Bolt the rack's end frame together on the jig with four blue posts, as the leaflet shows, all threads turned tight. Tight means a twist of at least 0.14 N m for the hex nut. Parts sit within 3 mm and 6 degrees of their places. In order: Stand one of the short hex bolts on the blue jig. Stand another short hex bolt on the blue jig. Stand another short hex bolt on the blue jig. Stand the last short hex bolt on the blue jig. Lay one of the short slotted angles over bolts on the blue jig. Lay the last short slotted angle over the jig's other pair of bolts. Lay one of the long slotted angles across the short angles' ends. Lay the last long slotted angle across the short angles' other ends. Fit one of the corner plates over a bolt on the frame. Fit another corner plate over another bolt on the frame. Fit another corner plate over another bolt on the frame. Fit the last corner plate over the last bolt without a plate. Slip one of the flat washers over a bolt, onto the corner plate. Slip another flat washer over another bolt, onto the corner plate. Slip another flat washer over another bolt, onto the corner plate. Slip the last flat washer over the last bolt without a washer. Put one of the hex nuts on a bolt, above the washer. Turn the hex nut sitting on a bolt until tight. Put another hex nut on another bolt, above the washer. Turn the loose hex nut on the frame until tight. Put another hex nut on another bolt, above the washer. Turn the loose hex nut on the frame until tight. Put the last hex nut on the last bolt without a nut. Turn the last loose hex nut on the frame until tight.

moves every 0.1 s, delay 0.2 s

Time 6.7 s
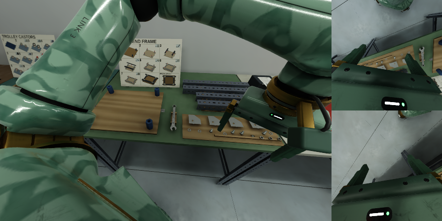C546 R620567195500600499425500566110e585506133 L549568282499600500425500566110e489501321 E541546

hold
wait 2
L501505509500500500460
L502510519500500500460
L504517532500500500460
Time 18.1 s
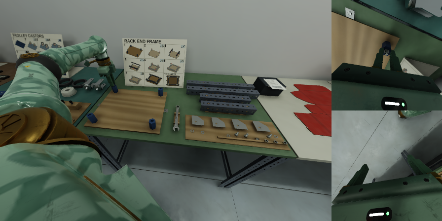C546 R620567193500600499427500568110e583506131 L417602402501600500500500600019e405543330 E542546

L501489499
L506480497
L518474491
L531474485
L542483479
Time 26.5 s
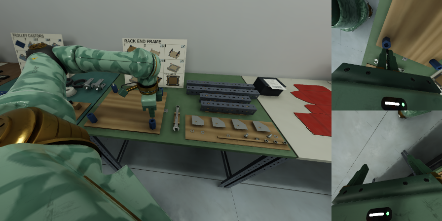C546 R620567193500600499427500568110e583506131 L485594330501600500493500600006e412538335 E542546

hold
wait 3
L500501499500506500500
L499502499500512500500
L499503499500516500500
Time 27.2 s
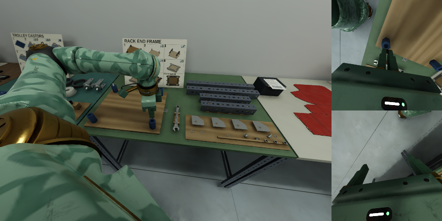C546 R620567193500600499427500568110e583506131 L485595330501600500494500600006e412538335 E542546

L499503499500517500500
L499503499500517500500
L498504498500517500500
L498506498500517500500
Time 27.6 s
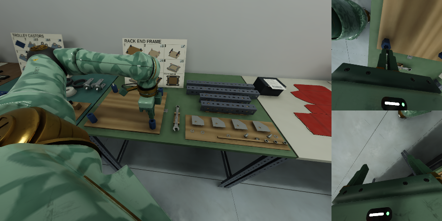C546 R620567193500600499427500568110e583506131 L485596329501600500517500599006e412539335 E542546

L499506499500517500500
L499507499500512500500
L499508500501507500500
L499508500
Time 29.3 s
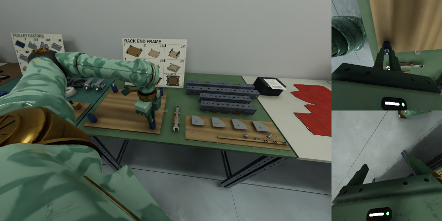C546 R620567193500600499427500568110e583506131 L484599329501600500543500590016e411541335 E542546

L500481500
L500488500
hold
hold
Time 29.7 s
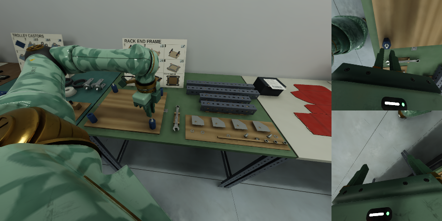C546 R620567193500600499427500568110e583506131 L484591329501600500543499590016e411539334 E542546

hold
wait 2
B502498500
B506494500
B511489500
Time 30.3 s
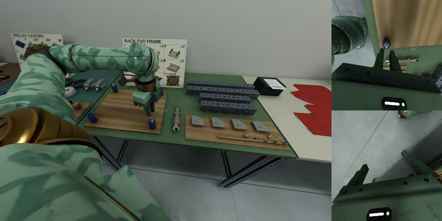C546 R620567193500600499427500568110e583506131 L484590329500600500543500590016e411538334 E542546

B515485500
B519481500
B522478500
B525475500
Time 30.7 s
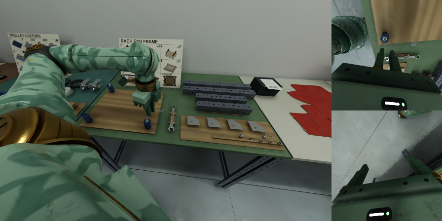C546 R620567193500600499427500568110e582506131 L484590329500600500543500590016e410538334 E542546

B527473500
B529471500
B530470500
B531470500
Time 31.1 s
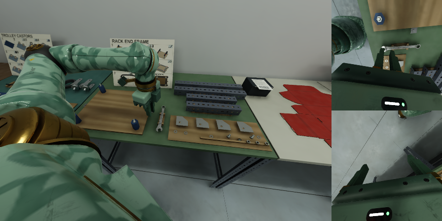C546 R620567193500600499427500568110e581506131 L484590329500600500543500590016e409538334 E542546

B529471500
B528472500
L499499499 B526474500
B523477500
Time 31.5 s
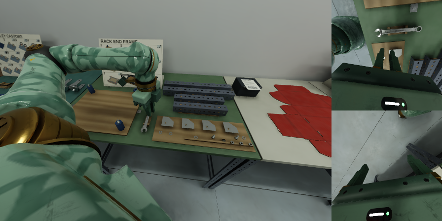C546 R620567193500600499427500568110e581506131 L484590329500600500543500590016e409538334 E542546

B520480500
B517483500
B513487500
B508492500
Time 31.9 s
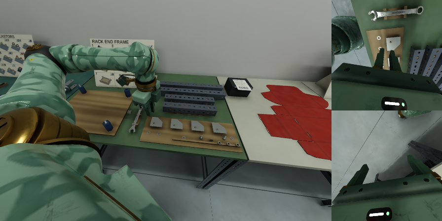C546 R620567193500600499427500568110e582506131 L484590329500600500543500590016e410538334 E542546

hold
hold
hold
hold
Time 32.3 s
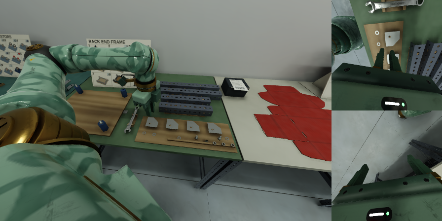C546 R620567193500600499427500568110e583506131 L484590329500600500543500590016e411538335 E542546

hold
L508499497500500500503
L519499494
L532500490
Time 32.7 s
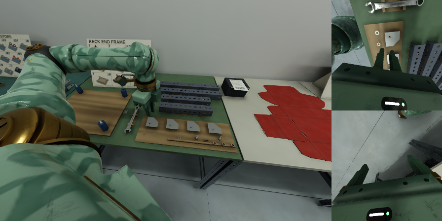C546 R620567193500600499427500568110e583506131 L484590329500600500543500590017e411538334 E542546

L542500488
L548499485
L551499484
L551499484
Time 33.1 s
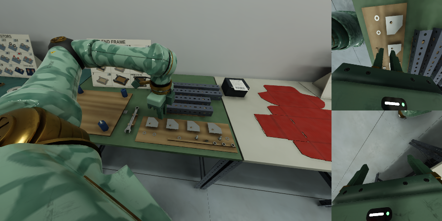C546 R620567193500600499427501568110e583506131 L499590324500600500543500590019e425535341 E542546

L551499485
L552499484
L550501485
L540512488
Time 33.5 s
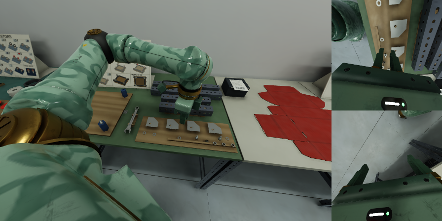C546 R620567193500600499427501568110e583506131 L520590318499600500543500590019e450531345 E542546

L527523492
L513530496
L504531499
L500527500
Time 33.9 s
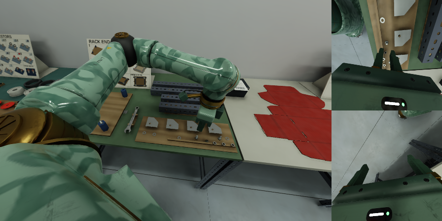C546 R620567193500600499427501568110e583506131 L535596313499600500543500590019e468533344 E542546

L499520500
L500511500500500500500
hold
hold
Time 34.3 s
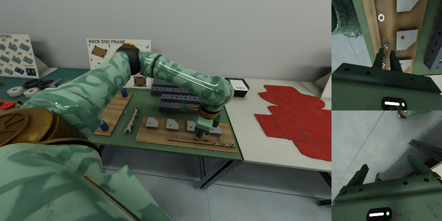C546 R620567193500600499427500568110e583506131 L535607313500600500543500590019e470540344 E542546

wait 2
L497508500
L495515501
L496516501
L498512500
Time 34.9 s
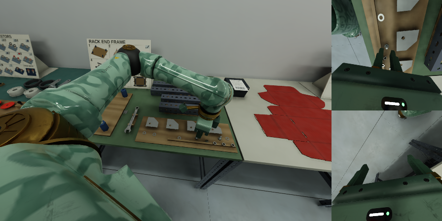C546 R620567193500600499427500568110e583506131 L535608313500600500543500590019e470542344 E542546

L499507499
hold
L500500500
hold
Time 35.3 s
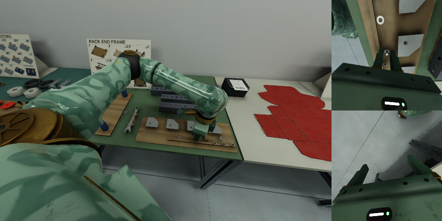C546 R620567193500600499427500568110e583506131 L534614313500600500543500590019e469545344 E542546

L500499500500500500481
hold
hold
hold
hold
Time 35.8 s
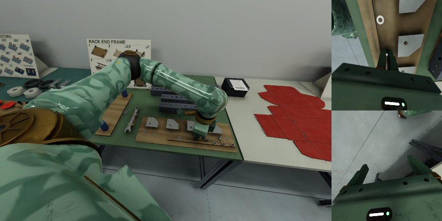C546 R620567193500600499427500568110e583506131 L534614313500600500543500590006e469545344 E542546

hold
L500490500
L499479500
L499464500
L496455501
L487455509500501500500
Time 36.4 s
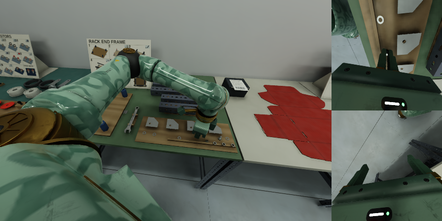C546 R620567193500600499427500568110e583506131 L534610313500600500543500590006e469543344 E542546

L476462518500502500500
L465477527499503501500
L458490532500503501500
L455498534500503501500
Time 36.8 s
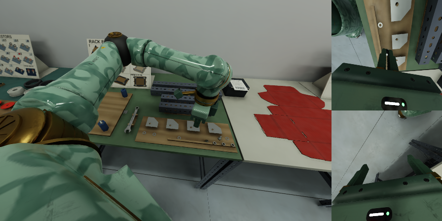C546 R620567193500600499427500568110e583506131 L529592317501600500544499590006e461532345 E542546

L455500535500503501500
L454500535500504501500
L455500534501504501500
L454501534501503501500
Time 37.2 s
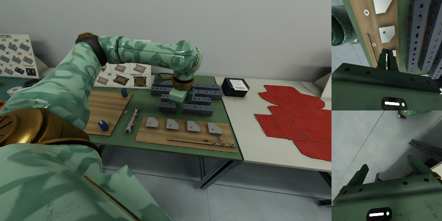C546 R620567193500600499427500568110e583506131 L512590331500600499548500588006e440534345 E542546

L454501534500503501500
L454501535500503500500
L455500535500503500500
L455500534501503501500
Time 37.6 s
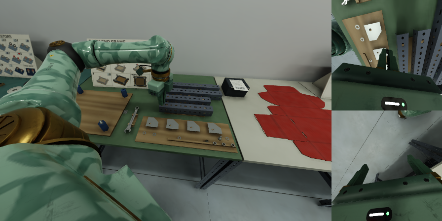C546 R620567193500600499427500568110e583506131 L493590345500600500553500585006e421538339 E542546

L455500534501504501500
L456500534501504501500
L455500534500503501500
L455500534500503501500
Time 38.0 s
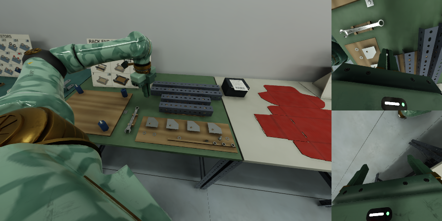C546 R620567193500600499427500568110e583506131 L475590360501600500557500582006e408541332 E542546

L456500534501503500500
L456500534501503500500
L455500534501503500500
L458502532501503501500
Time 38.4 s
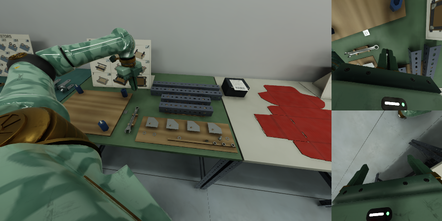C546 R620567193500600499427500568110e583506131 L457590374500600499561500579006e402542328 E542546

L463505528501503501500
L476510519
L488514509
L496510503
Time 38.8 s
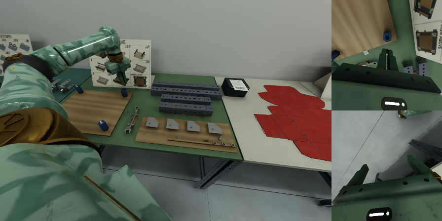C546 R620567193500600499427500568110e583506131 L440591388501600499564500576006e401542327 E542546

hold
hold
hold
hold
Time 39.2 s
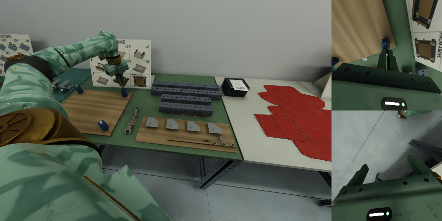C546 R620567193500600499427500568110e583506131 L437595390500600500565500576006e401543327 E542546

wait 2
L498507499500501500500
L496513498
L497514499
L498511500
L500509500
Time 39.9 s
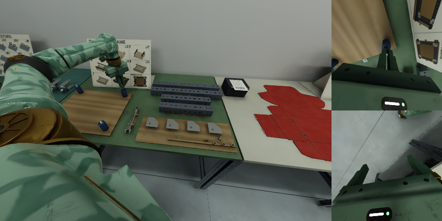C546 R620567193500600499427500568110e583506131 L436598390500600500565500576006e400543327 E542546

L500507499
hold
hold
hold
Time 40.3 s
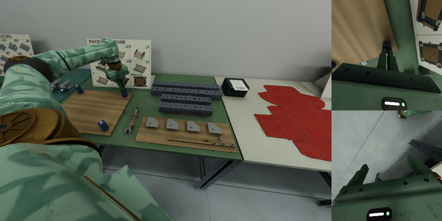C546 R620567193500600499427500568110e583506131 L436602390500600500565500576006e400543327 E542546

L500501500500500500513
hold
hold
hold
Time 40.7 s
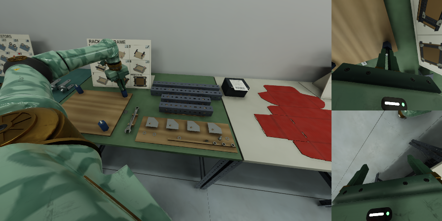C546 R620567193500600499427500568110e583506131 L436602390500600500565500576019e400543326 E542546

L500494499
L501484499
L509475494500501500500
L521470487500503500500
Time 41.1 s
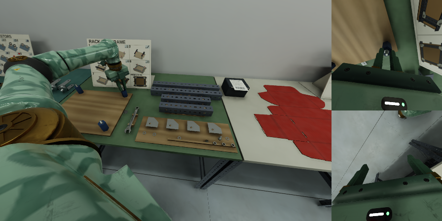C546 R620567193500600499427500568110e583506131 L436602390500600500565500576019e400543326 E542546

L533475480500505500500
L542486474500507500500
L547495471499508500500
L549499470499508500500
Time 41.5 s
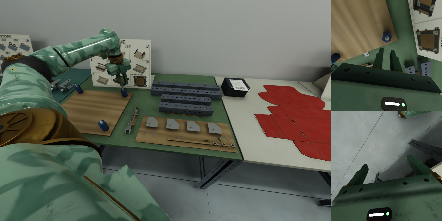C546 R620567193500600499427500568110e583506131 L444591385500600501568500573019e400542327 E542546

L550500470499508500500
L550500470499507500500
L549500470499507499500
L549500469500508499500e525497516
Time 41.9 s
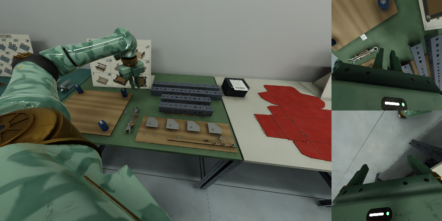C546 R620567193500600499427501568110e583506131 L463590373500600500576500565019e405542330 E542546

L549500469500508500500e529495517
L549500470500508500500
L549500470499508499500
L548500470499507499500
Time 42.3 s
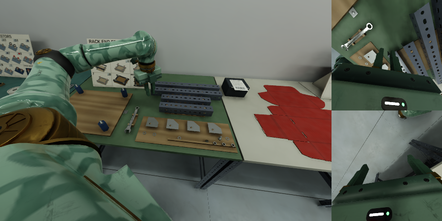C546 R620567193500600499427501568110e583506131 L484590360499600501583500556019e415541337 E542546

L548499470500507499500
L548499470500508500500
L549499470500508500500
L549500470499508499500
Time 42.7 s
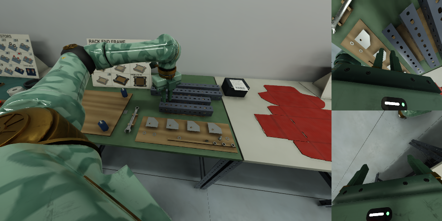C546 R620567193500600499427501568110e583506131 L504590347500600500588500547019e431540343 E542546

L548500470499507499500
L548499470500507499500
L549499470500508499500
L549499470500508499500
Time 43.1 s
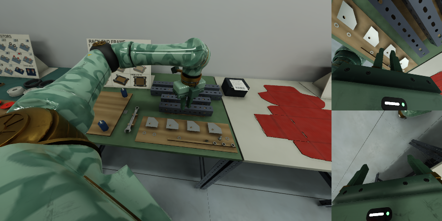C546 R620567193500600499427501568110e583506131 L524590335499600500593501537019e452539346 E542546

L548500471500507499500
L548500471500507499500
L544505473500507499500
L536515478500506499500
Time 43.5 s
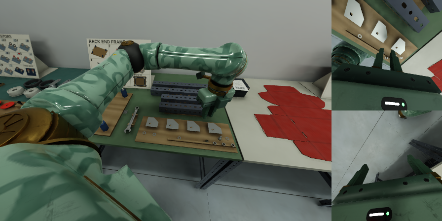C546 R620567193500600499427501568110e583506131 L544590322499600500596501527019e475538343 E542546

L523526486500504499500
L510532495
L502531500
L500526501
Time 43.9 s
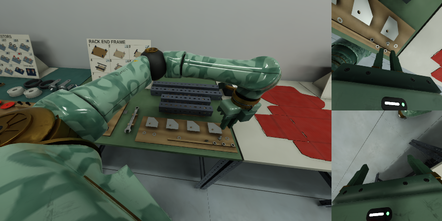C546 R620567193500600499427500568110e583506131 L559596312499600499598501518019e490542336 E542546

L500517500
hold
L499501501
hold
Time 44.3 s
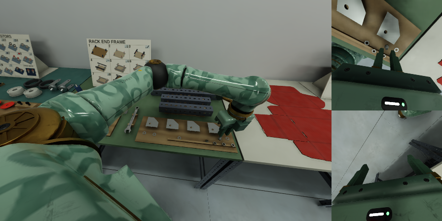C546 R620567193500600499427500568110e583506131 L560607312500600499598500518019e491550335 E542546

hold
hold
L499508499
L499515499
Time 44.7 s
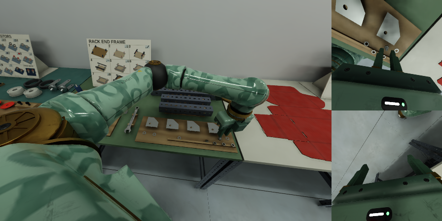C546 R620567193500600499427500568110e583506131 L560607312500600500598500518019e491550336 E542546

L499517500
L500512500
L500507500
hold
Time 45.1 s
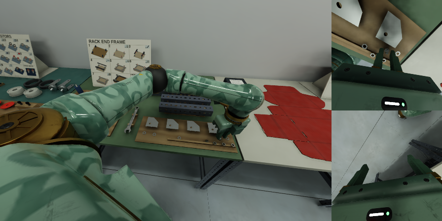C546 R620567193500600499427500568110e583506131 L560613312500600499598500518019e490553335 E542546

hold
hold
L499499499500500500481
hold
hold
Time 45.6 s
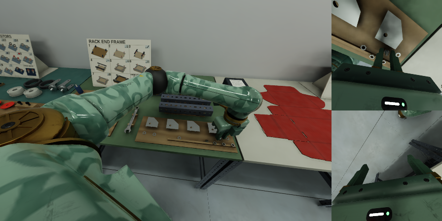C546 R620567193500600499427500568110e583506131 L560614312500600499598500518019e490554335 E542546

hold
hold
L500499500
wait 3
L500489500
L500477500
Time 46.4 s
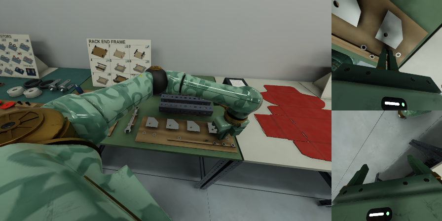C546 R620567193500600499427500568110e583506131 L560614312500600499598500518006e490554335 E542546

L499463500
L495454502
L484454509500498501500
L471463517500496501500
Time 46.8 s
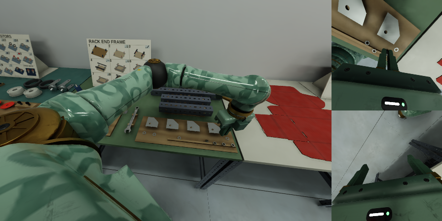C546 R620567193500600499427500568110e583506131 L560603312501600500598499518006e490549336 E542546

L459478524500494501500
L452491528500494501500
L449498530500493501500
L449500530500493501500
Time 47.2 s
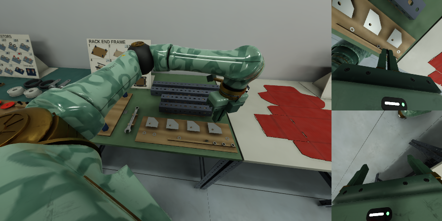C546 R620567193500600499427500568110e583506131 L547590320501600500597499524006e480538341 E542546

L449500530500493501500
L450500530500494501500
L450500531500494501500
L450501530500493501500
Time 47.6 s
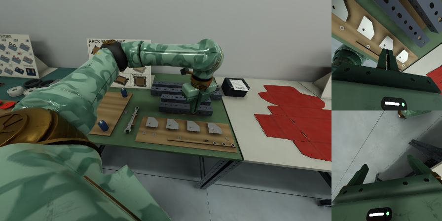C546 R620567193500600499427500568110e583506131 L527589333500600500594500533006e458538346 E542546

L449501530500493501500
L449500530500493501500
L449500530500493501500
L449500529500494500500
